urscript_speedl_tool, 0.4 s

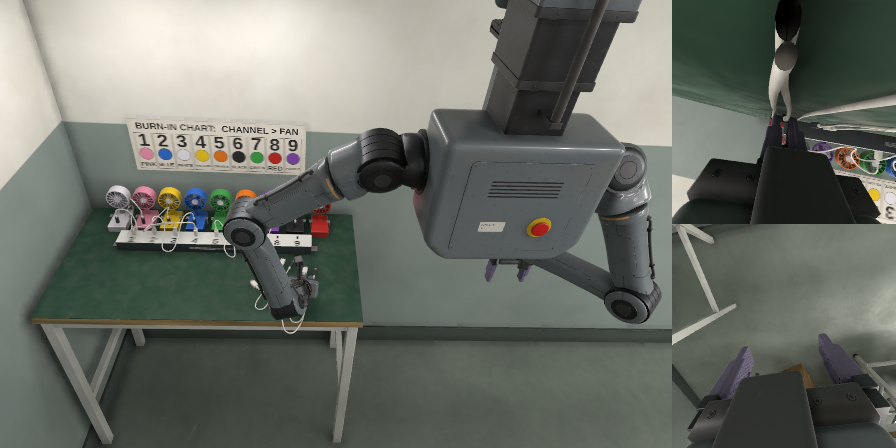R 589 1007 1022, 0 100 0, 100 0 7, 94. L -20 1112 1068, 12 54 83, -99 0 15, 11. Base. Camera 1133, 4 63 77, 100 -7 0

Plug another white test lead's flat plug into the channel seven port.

speedl(in_tool([0.000, 0.000, 0.000, 0.00, 0.00, 0.00]), a=5) # right
rq_move(0) # right
speedl(in_tool([0.000, 0.000, 0.000, 0.00, 0.00, 0.00]), a=5) # left
rq_move(185) # left
set_base([0.000, 0.000, 0.000])
